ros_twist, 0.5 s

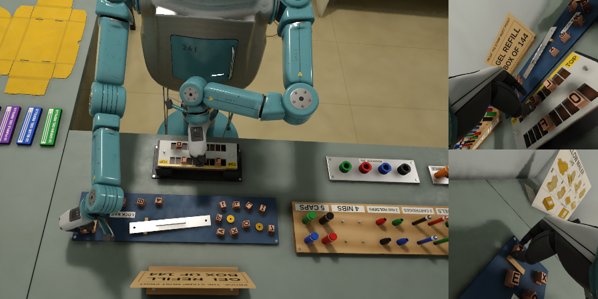R 627 -329 26, 0 0 -100, 12 -99 0, 6, tips 15 31 125, 15 61 126, 6 43 74. L 418 7 101, 0 22 -97, -100 -1 0, 14, tips 15 -27 125, 15 -67 125, 7 -44 66. Base. Camera 860 -15 1017, -46 9 -89, 0 100 10

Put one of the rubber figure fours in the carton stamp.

right_twist: {linear: {x: -0.002, y: 0.005, z: 0.101}, angular: {x: 0.00, y: 0.00, z: 0.12}}
right_gripper: {position: 0.000}
right_thumb: {thumb_x: 0.002, thumb_y: 0.014, thumb_z: -0.004}
right_index: {index_x: 0.004, index_y: -0.013, index_z: -0.004}
right_middle: {middle_x: 0.000, middle_y: -0.001, middle_z: -0.011}
left_twist: {linear: {x: 0.117, y: 0.177, z: 0.003}, angular: {x: -0.19, y: 0.02, z: -0.33}}
left_gripper: {position: 0.013}
left_thumb: {thumb_x: 0.000, thumb_y: 0.000, thumb_z: 0.000}
left_index: {index_x: 0.000, index_y: 0.000, index_z: 0.000}
left_middle: {middle_x: 0.000, middle_y: 0.003, middle_z: 0.014}
cmd_vel: {linear: {x: 0.000, y: 0.000}, angular: {z: 0.000}}
